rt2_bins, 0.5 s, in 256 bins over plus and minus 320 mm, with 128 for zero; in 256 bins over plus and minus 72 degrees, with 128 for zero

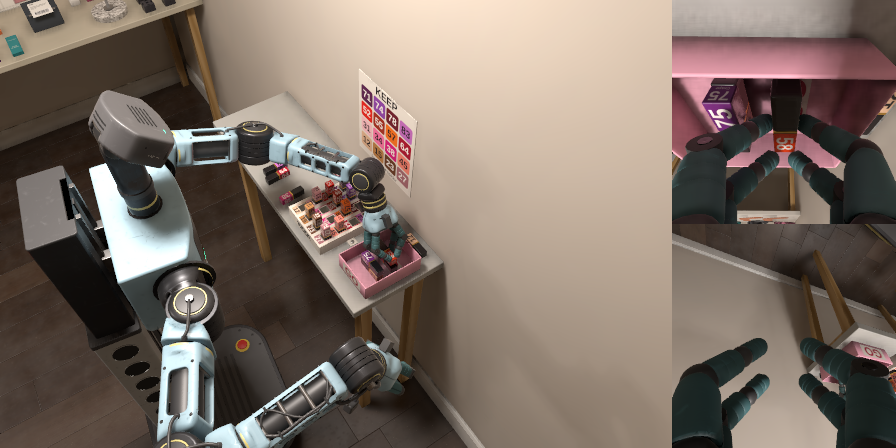R 374 -433 186, 41 22 -88, -48 88 0, 27, tips 19 -22 131, 19 21 131, -19 21 131, -19 -21 131. L 551 -107 52, 6 -45 -89, 99 12 0, 17, tips 19 17 131, 19 -16 131, -19 -12 130, -19 12 130. Base. Camera 123 -836 1228, 23 58 -78, 91 -42 -4

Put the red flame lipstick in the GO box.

0 128 128 128 128 128 128 194 128 128 128 128 128 128 128 128 128 128 128 128 128 129 128 128 128 128 251 128 128 128 128 128 128 128 128 128 128 128 128 128 128 128
